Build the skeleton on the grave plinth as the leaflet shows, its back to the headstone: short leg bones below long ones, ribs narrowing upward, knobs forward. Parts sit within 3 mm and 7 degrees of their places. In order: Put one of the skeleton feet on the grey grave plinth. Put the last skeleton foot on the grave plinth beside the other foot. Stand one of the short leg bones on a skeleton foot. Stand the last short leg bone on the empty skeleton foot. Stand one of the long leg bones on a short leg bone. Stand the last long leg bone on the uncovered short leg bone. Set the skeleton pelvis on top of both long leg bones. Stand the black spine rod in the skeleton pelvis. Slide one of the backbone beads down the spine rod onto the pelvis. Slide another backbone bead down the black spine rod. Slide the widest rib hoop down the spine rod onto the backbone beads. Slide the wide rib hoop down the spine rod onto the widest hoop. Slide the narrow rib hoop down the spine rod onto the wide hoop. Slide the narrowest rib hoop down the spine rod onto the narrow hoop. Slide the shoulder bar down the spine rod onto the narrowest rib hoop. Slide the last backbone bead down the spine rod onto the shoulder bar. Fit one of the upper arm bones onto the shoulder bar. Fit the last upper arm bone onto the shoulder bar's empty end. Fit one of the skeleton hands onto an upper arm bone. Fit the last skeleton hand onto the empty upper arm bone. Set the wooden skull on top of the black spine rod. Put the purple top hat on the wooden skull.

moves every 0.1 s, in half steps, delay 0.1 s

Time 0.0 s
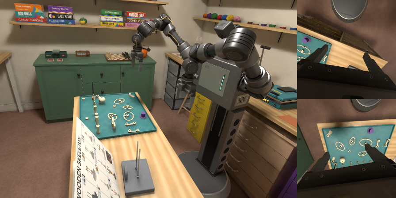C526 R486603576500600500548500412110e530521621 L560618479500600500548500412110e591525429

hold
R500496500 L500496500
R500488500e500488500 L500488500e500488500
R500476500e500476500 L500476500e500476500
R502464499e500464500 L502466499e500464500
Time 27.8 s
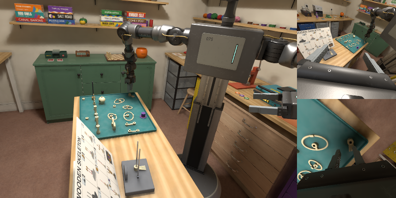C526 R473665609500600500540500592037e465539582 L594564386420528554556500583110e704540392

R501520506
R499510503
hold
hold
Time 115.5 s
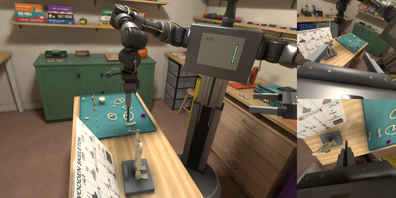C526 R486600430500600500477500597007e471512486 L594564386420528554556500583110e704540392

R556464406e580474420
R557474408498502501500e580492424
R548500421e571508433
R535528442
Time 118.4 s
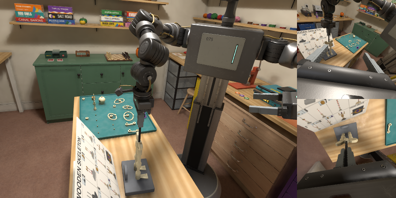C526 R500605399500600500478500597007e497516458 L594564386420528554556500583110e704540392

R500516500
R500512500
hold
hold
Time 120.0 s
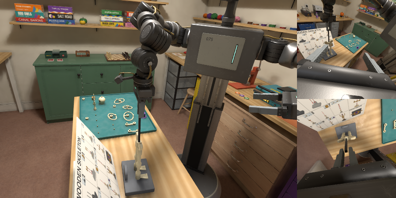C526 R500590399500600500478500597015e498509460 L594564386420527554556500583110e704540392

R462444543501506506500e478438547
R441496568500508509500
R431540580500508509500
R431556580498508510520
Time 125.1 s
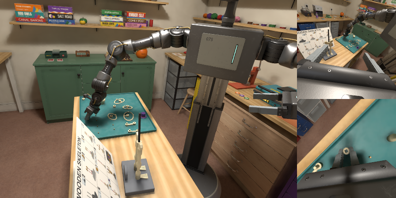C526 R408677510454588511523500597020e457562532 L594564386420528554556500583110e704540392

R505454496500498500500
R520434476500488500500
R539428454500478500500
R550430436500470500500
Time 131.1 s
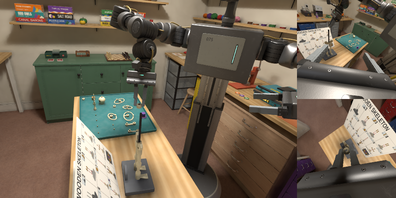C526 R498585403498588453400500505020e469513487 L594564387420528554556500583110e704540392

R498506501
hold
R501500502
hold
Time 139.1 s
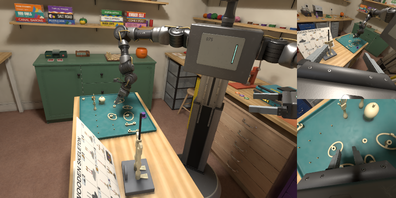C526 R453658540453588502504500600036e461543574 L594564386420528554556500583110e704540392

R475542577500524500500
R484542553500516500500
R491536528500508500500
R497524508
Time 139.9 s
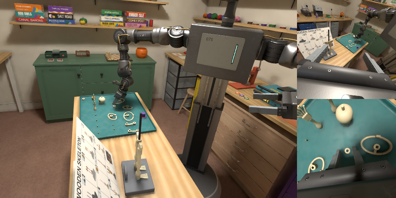C526 R447669558454588511524500597036e461547572 L594564386420528554556500583110e704540392

R499500498
hold
hold
hold
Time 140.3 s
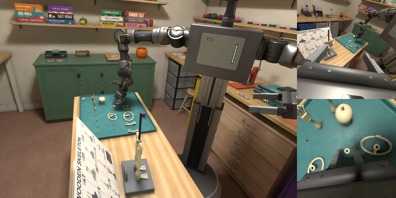C526 R447670558454588511524500597036e461547572 L594564386420528554556500583110e704540392

hold
hold
R500518500
R500536500499498498500
R500538500
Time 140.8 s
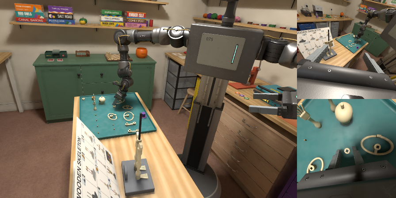C526 R447672558454588511523500597036e461548571 L594564386420528554556500583110e704540392

R500528500
R502514499
hold
R501500502
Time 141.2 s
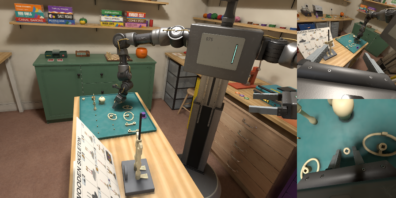C526 R447677558455589511523500597036e460553568 L594564386420528554556500583110e704540392

R501500502500500500475
R500500500
hold
hold
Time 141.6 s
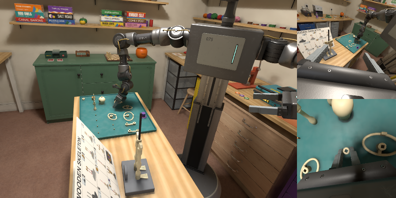C526 R447677558455589511523500597020e460553568 L594564386420528554556500583110e704540392

hold
hold
R500478500
R500456491500498500500
R502446460498492501500
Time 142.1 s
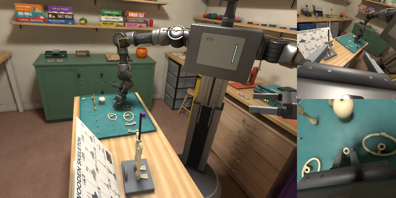C526 R447674558455589511523500597020e460552569 L594564386420528554556499583110e704540392

R502454422498484501500
R502464398500478500500
R502474387503476501500
R502476383500476500500
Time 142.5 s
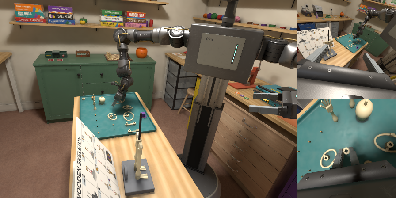C526 R448665542454589504511501599020e460547571 L594564386420528554556500583110e704540392

R503472385500476500500
R505464390500474500500
R507456394500474500500
R508450396500474500500
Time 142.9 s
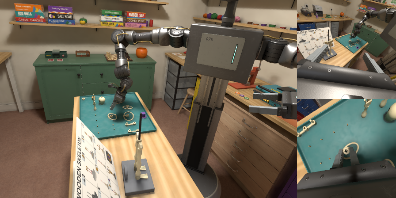C526 R448659518454588496492500600020e458549563 L594564386420528554556500583110e704540392

R509444397500474500500
R509440399500474500500
R509436404500474500500
R510434406500474500500
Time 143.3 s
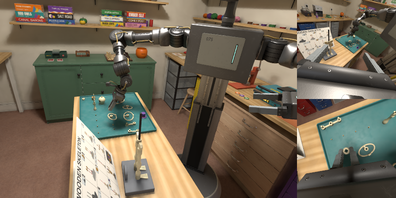C526 R450647497455589487474501596020e456549554 L594564386420528554556500583110e704540392

R509430408501474502500e489482446
R510428410501474502500e490476443
R510426410500474500500
R511426414500474500500
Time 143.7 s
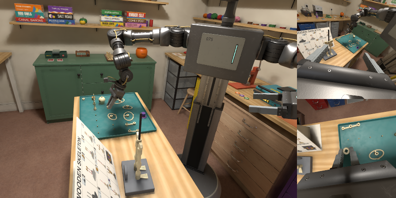C526 R452632478458588479456500590020e454546543 L594564386420528554556500583110e704540392

R511424414500474500500
R512424415500474500500e497462449
R513424413500474500500e499452444
R518426413500476500500e505440438
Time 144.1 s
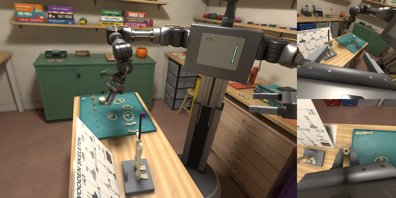C526 R455616460463588471439500580020e453540533 L594564386420528554556500583110e704540392

R522426413500476500500e509430437
R528426415500478500500e512434440
R534428415500480500500e519434434
R539434417500482500500e523442430
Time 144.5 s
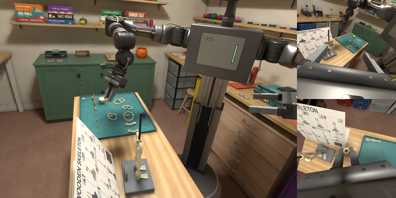C526 R459601442468588466427500569020e455527520 L594564386420528554556500583110e704540392

R546436418500484500500e526450431
R558442419500486500500e536442424
R568450423500490500500e543440421
R580458429e554436416
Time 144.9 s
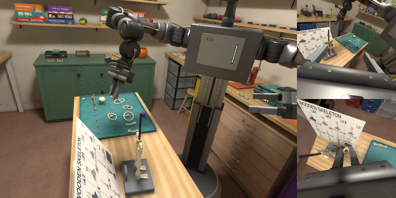C526 R470589425472588463420500560020e461515505 L594564386420528554556500583110e704540392

R590468437500502500500e562448413
R593476445500504500500e567458415
R596482446500506500500e576456415
R584494453500506500500e572466426
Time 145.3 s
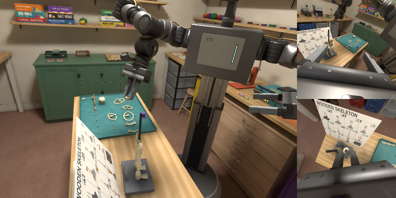C526 R488582412472588463421500561020e473504487 L594564386420528554556500583110e704540392

R570506462e560488438
R543518478499502498500
R519522489
R504518498
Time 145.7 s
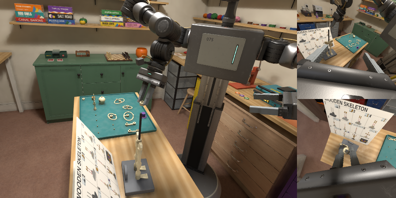C526 R501584405471588464423500563020e485500474 L594564386420527554556500583110e704540392

R500510500500500500500
hold
hold
hold
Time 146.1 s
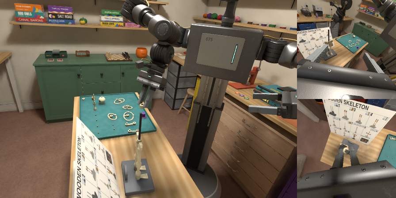C526 R501586405471588464423501563020e485502473 L594564386420528554556500583110e704540392

hold
hold
R496502482
R495504465500502500500
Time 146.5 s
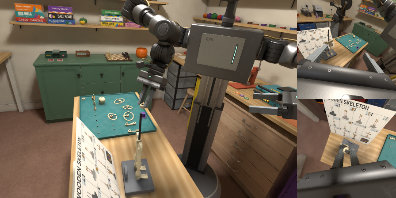C526 R501586405471588464423501563020e485502473 L594564386420528554556500583110e704540392

R496512467
R497518479
R499518492
R498514501
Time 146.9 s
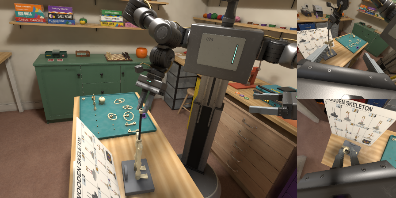C526 R500589399471589464423500564020e488504470 L594564386420527554556499583110e704540392

R499508503
hold
hold
hold
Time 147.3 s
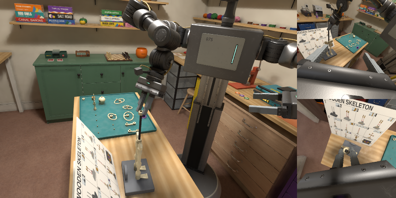C526 R500590399471589464423501564020e488506469 L594564386420528554556500583110e704540392

R500500500
R498504501
R498520501
R498542501
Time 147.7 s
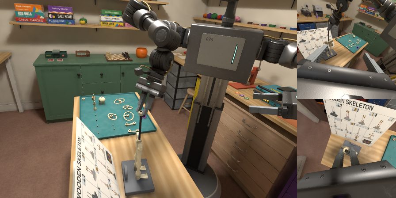C526 R500591399471588464423501564020e488506469 L594564386420528554556500583110e704540392

R500564500
R500578500e500544485
R499586503
R499582503498498501500
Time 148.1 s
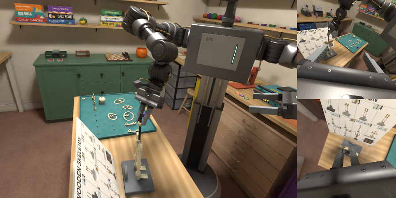C526 R500605399470589464423500564020e487514467 L594564386420528554556500583110e704540392

R499572503
R500556500
R500538500500500500500
R500524500
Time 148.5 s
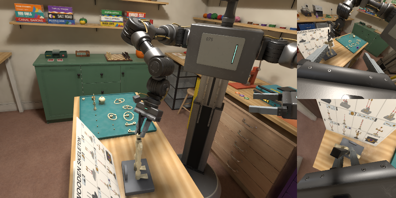C526 R500618399471588463423501563020e487524464 L594564386420528554556500583110e704540392

hold
hold
hold
hold
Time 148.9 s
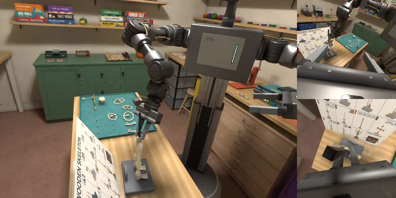C526 R500620399470588463423500563020e487526464 L594564386420528554556500583110e704540392

hold
R500502500500500500510
R500502500500500500508
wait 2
R501496502
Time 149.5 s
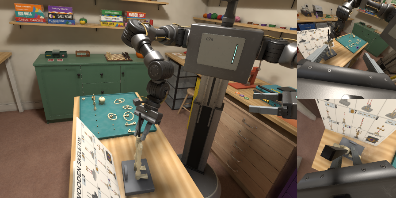C526 R500621399471588464423500563028e487526464 L594564386420528554556500583110e704540392

R506478508
R512460521
R515450544500498500500
R512454565500496500500
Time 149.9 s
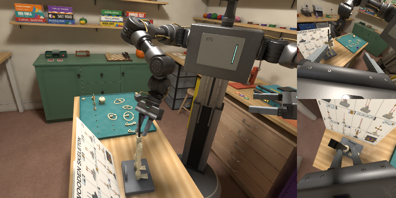C526 R501616402471588463423500563028e486523465 L594564386420527554556500583110e704540392

R497482585500494500500e461474544
R484516600502492499500e452498550
R477536605502490499500e445514558
R474538604500490500507
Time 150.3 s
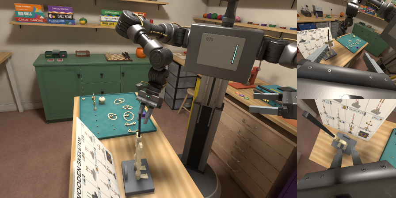C526 R501614420472588462419500559028e479518473 L594564386420527554556500583110e704540392

R476536603500490500500
R479536604502490499500
R480536601502490499500e443552587
R478536602500492500500e444560600
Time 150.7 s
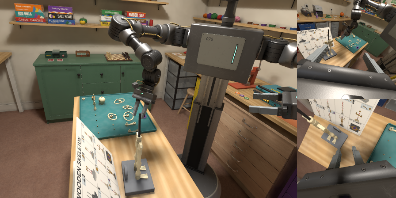C526 R496621441475588460415500553035e467524488 L594564386420527554556500583110e704540392

R476536603500492500500
R476536603500492500500
R477538600500494500500
R478540602500496500500
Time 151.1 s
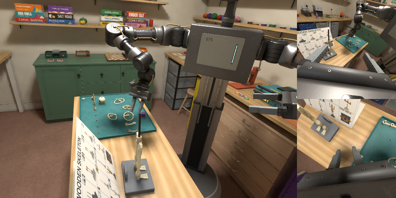C526 R491629462478588459412500548035e457536510 L594564386420528554556500583110e704540392

R479540599
R478542602
R477542600500502500500
R475544601498506501500
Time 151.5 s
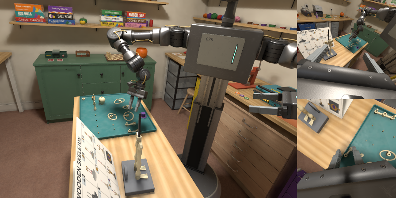C526 R487638483478589459412500547035e454545543 L594564386420528554556500583110e704540392

R476546598497512499500
R476548597497516499500
R475552595498524501500
R474556593498530501500
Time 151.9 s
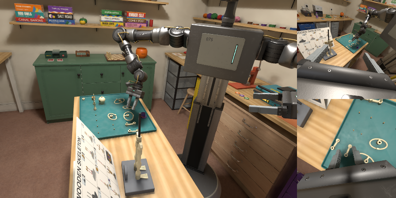C526 R482647504474588461417500556035e459546568 L594564386420528554556500583110e704540392

R476560592500534500500
R477562589500534500500e509538500
R481562574498530501500
R488560556500522500500
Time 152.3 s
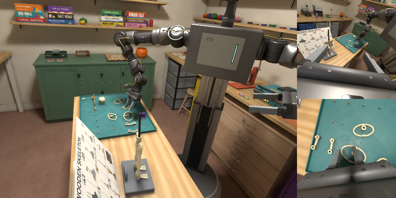C526 R477660523465588468432500574035e461551571 L594564386420528554556500583110e704540392

R493548527500512500500
R498532510500506500500
R499518503
R501510502
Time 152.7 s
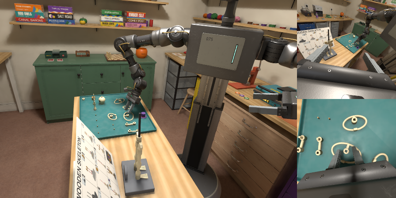C526 R475669528463588471439501579035e462558569 L594564386420528554556500583110e704540392

hold
hold
hold
hold
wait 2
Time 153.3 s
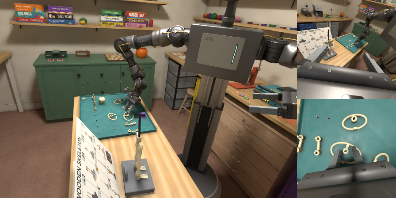C526 R475670528463588471439500579035e462559568 L594564386420528554556500583110e704540392

hold
R501500497
hold
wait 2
R503518497
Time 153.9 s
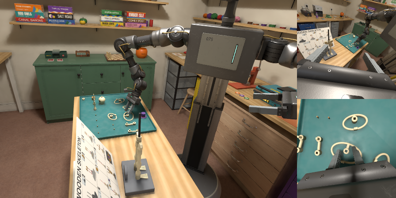C526 R475670528463588471439500579035e462559568 L594564386420528554556500583110e704540392

R504536494
R504538494
R502528499
R503514501
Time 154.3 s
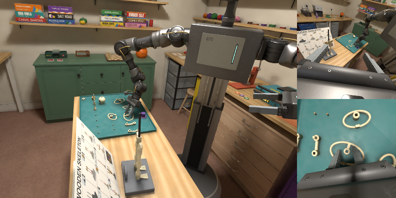C526 R476675527463588471439501579035e462564565 L594564386420528554556500583110e704540392

hold
R500500500
R500500500501500502475
hold
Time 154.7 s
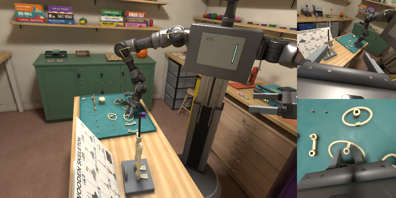C526 R476677527463588471439500579035e463565564 L594564386420528554556500583110e704540392

hold
R500500500
hold
hold
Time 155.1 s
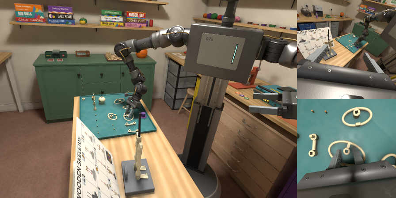C526 R476677527462588471439500579035e463566564 L594564386420528554556500583110e704540392

hold
hold
hold
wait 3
R499476498
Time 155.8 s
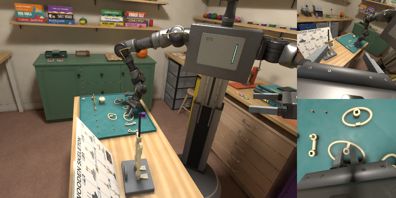C526 R476677527462588471439500579020e463566564 L594564386420528554556500583110e704540392

R500452489
R496446458499498498500
R493454422499494498500
R490464395500494500500
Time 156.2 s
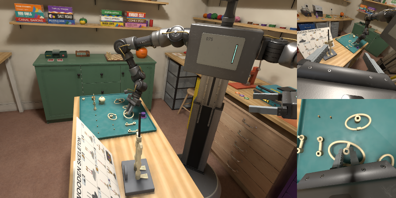C526 R476670524463588471438500579020e462560566 L594564386420528554556500583110e704540392

R489470384502494499500
R489468384502492499500e482492440
R491462388500492500500
R494452395500492500500
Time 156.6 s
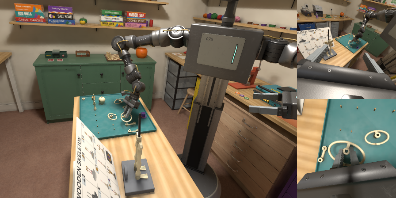C526 R474663501465588469434500575020e458557558 L594564386420528554556500583110e704540392

R498444398502490499500
R498436402502490499500
R497432407503490501500
R499428410503490501500e491470412
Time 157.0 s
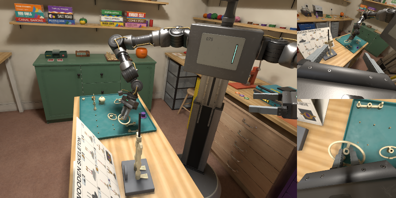C526 R473651479467588466430501571020e456555544 L594564386420528554556500583110e704540392

R500426412503488501500
R502420411500488500500
R503420415500488500500
R504418417502488499500
